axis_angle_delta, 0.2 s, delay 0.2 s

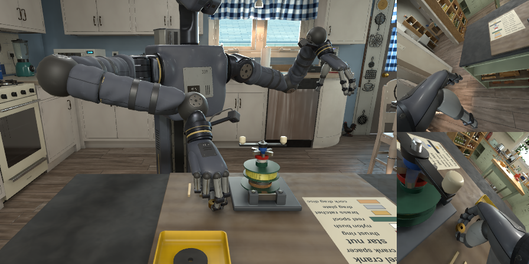R 545 -210 25, 0 0 -100, 98 -19 0, 20, tips 15 29 124, 23 64 126, 6 65 125, -10 40 64, -21 39 59. L 378 425 211, 0 0 -100, -100 0 0, 96, tips 15 12 123, 21 -106 124, 4 -106 125, -13 -107 122, -28 -104 102. Base. Camera 989 -514 344, -83 49 -28, 51 86 0

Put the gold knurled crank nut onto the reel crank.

right position: 0.0 0.0 1.9; rotation: -0.01 0.01 1.00 6.3; gripper: 0.4; thumb: 0.1 1.4 -0.5; index: -0.1 -0.8 -0.2; middle: -0.1 -0.8 -0.3; ring: 0.0 0.0 -0.4; little: 0.1 0.0 -0.4
left position: 0.0 0.0 0.0
base: 0.0 0.0 0.0
